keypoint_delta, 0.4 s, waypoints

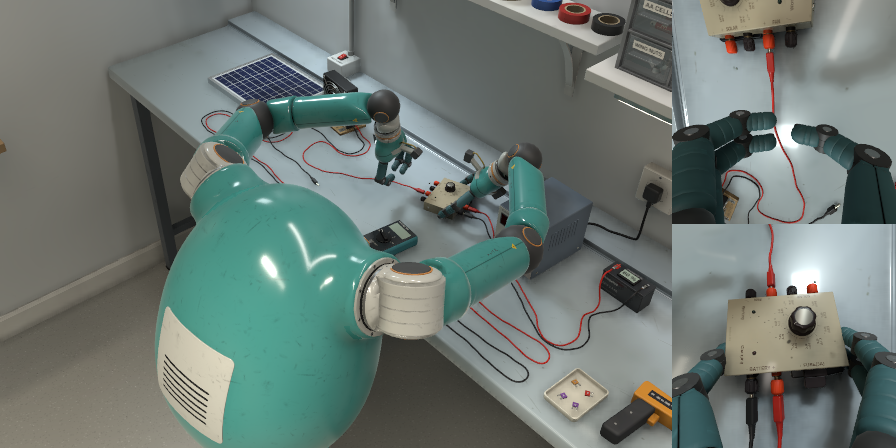R 274 1126 1419, -52 77 38, 57 -3 82, 103, tips 0 -60 146, 12 60 147, -12 61 146. L 132 1091 1470, 16 96 23, -60 28 -75, 13, tips 0 15 129, 12 -15 131, -12 -14 131. Base. Camera 1147, -1 65 76, 100 1 0

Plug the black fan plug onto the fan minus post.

R500504500505497508490503486t500545496i500459497m500460499 L357503569465503462486515456t500500500i500500500m500500500 B500500500
